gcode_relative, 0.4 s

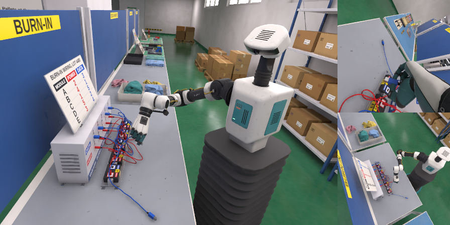R 418 -307 1022, 30 -18 -94, 48 88 -1, 4, tips 18 33 106, 19 58 109, 6 45 62, -10 43 55, -22 42 50. Base. Camera 784 463 1619, -52 -73 -44, -84 54 8

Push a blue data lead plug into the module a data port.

G91 G1 X2.4 Y1.9 Z-0.5 A0.0 B0.0 C0.0 S0.0
M100 (base) -0.2 -1.2 -0.2
